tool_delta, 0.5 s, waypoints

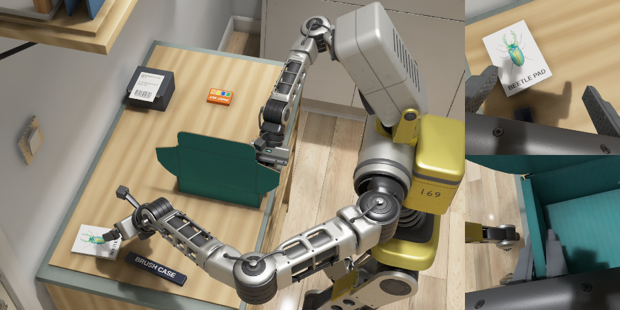R 86 1408 1037, -15 80 -58, -97 0 25, 9. L -272 1359 874, -50 79 35, 72 16 67, 105. Base. Camera 1452, 0 78 63, 100 0 0

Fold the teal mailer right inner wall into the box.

R559554544448500568497 L524449550534509434500
